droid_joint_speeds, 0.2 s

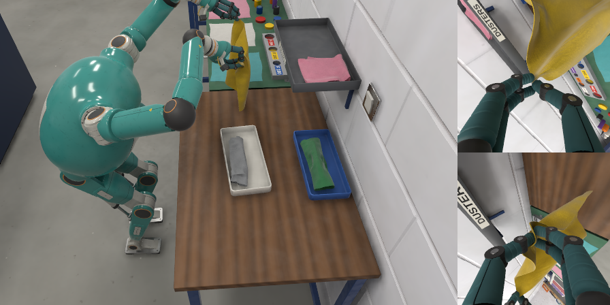R joints 138 58 -70 110 75 -71 -96, 561 26 285, 69 39 -61, -68 6 -73, 0, tips 0 -6 143, 12 8 145, -12 7 145. L joints 129 80 -48 117 -107 91 -157, 556 192 374, 86 -8 -50, -34 63 -70, 0, tips 0 6 144, 12 -7 146, -12 -4 145. Torso joints 366. Base. Camera 451 -1133 1045, 4 68 -74, 100 -6 -1

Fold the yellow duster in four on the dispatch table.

[0.29, -0.11, -0.25, -0.20, -0.06, -0.33, -0.04, 1.00, 0.000, 0.000, 0.000, 0.000, 0.000, 0.000, 0.000, 0.000, 0.000, -0.09, -0.09, -0.11, -0.11, -0.09, -0.02, -0.02, 1.00, 0.000, 0.000, 0.000, 0.000, 0.000, 0.000, 0.000, 0.000, 0.000, 0.002, 0.000, 0.000, 0.00]
